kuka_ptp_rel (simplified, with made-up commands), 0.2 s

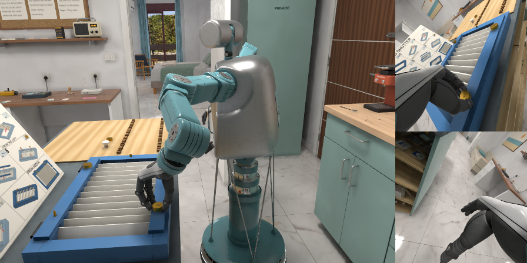R joints 27 111 -79 143 -10 -33 103, 261 -395 796, -8 0 -100, 100 0 -8, 96, tips 15 -12 123, 21 106 124, 4 106 125. L joints 128 71 84 50 -82 -106 -131, 128 751 949, 0 0 -100, -97 23 0, 21, tips 19 -27 124, 22 -64 126, 4 -62 126. Torso joints 248. Base. Camera -139 1286 1340, 27 -90 -33, -96 -28 -2

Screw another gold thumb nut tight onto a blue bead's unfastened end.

R: PTP_REL {A1 -0.02, A2 -0.15, A3 -0.07, A4 -0.08, A5 -0.07, A6 -0.07, A7 0.00}
L: PTP_REL {A1 1.42, A2 -6.46, A3 0.23, A4 15.46, A5 3.08, A6 7.89, A7 6.53}
L: GRIP(25.2)
L: SET_thumb({thumb_x 0.4, thumb_y 2.4, thumb_z 0.2})
L: SET_index({index_x 0.2, index_y -2.1, index_z -0.3})
L: SET_middle({middle_x 0.0, middle_y -3.0, middle_z 0.2})
